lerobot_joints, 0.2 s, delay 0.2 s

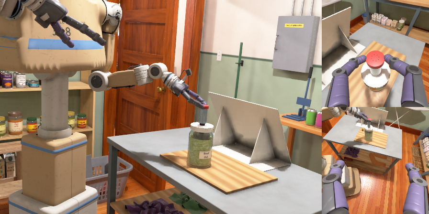R joints 55 72 -23 126 -69 26 165, 353 -233 498, 27 75 -60, 96 -26 10, 126, tips 0 -74 146, 0 74 147. L joints -9 -4 11 120 -3 -51 90, 462 349 263, 85 13 -50, 16 -99 2, 36, tips 0 26 146, 0 -26 146. Torso joints 741. Base. Camera 982 -933 530, -48 86 -20, 87 50 7
{"right_j1.pos": 55.2, "right_j2.pos": 72.3, "right_j3.pos": -23.2, "right_j4.pos": 126.1, "right_j5.pos": -69.4, "right_j6.pos": 26.4, "right_j7.pos": 165.4, "right_grip.pos": 100, "right_thumb_x.pos": 0.0, "right_thumb_y.pos": -74.4, "right_thumb_z.pos": 146.1, "right_index_x.pos": 0.0, "right_index_y.pos": 73.6, "right_index_z.pos": 146.7, "left_j1.pos": -8.7, "left_j2.pos": -3.5, "left_j3.pos": 11.4, "left_j4.pos": 120.2, "left_j5.pos": -2.9, "left_j6.pos": -51.2, "left_j7.pos": 90.3, "left_grip.pos": 28, "left_thumb_x.pos": 0.0, "left_thumb_y.pos": 26.0, "left_thumb_z.pos": 145.5, "left_index_x.pos": 0.0, "left_index_y.pos": -26.1, "left_index_z.pos": 146.4, "t1.pos": 741.1, "forward.pos": 0.0, "left.pos": 0.0, "turn_left.pos": 0.0}

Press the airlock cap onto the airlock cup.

{"right_j1.pos": 55.2, "right_j2.pos": 72.3, "right_j3.pos": -23.2, "right_j4.pos": 126.1, "right_j5.pos": -69.4, "right_j6.pos": 26.4, "right_j7.pos": 165.4, "right_grip.pos": 100, "right_thumb_x.pos": 0.0, "right_thumb_y.pos": -74.4, "right_thumb_z.pos": 146.1, "right_index_x.pos": 0.0, "right_index_y.pos": 73.6, "right_index_z.pos": 146.8, "left_j1.pos": -9.1, "left_j2.pos": -3.6, "left_j3.pos": 11.4, "left_j4.pos": 118.2, "left_j5.pos": -2.9, "left_j6.pos": -48.9, "left_j7.pos": 90.2, "left_grip.pos": 16, "left_thumb_x.pos": 0.0, "left_thumb_y.pos": 18.2, "left_thumb_z.pos": 143.5, "left_index_x.pos": 0.0, "left_index_y.pos": -13.8, "left_index_z.pos": 142.6, "t1.pos": 741.1, "forward.pos": 0.0, "left.pos": 0.0, "turn_left.pos": 0.0}
